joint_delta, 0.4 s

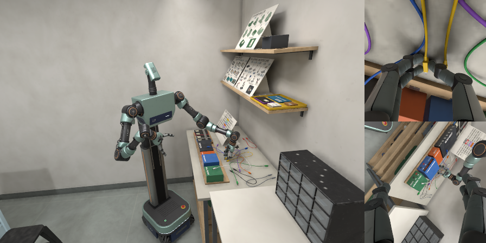R joints 9 28 135 82 -106 -52, 362 -131 1166, 1 71 -70, -23 69 69, 126, tips 0 -75 146, 12 74 147, -12 74 147. L joints 31 24 44 25 -95 136, 470 431 839, -26 -16 -95, 88 -45 -16, 6, tips 0 13 144, 12 -11 147, -12 -10 147. Torso joints 844. Base. Camera 1374 -833 1800, -72 60 -35, 66 74 -8

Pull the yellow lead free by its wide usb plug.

R504490498495491502500 L506497477494511494494t500482492i500516493m500516493 B500500500
